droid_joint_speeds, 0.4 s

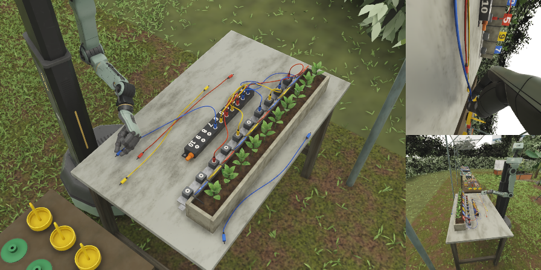R joints 90 -15 115 -42 -44 -24, -57 -456 849, -82 -29 -50, 32 -95 3, 0, tips 20 44 148, 21 72 150, 8 53 80, -13 50 71. Torso joints 642. Base. Camera -380 -1541 2270, 36 52 -77, 83 -56 0

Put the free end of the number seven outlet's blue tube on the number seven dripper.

[-0.20, 0.15, 0.26, 0.07, -0.53, -0.09, 1.00, 0.000, 0.000, 0.000, 0.001, -0.004, 0.000, 0.000, 0.000, 0.000, 0.000, 0.000, 0.000, 0.000, 0.000, 0.000, 0.000]
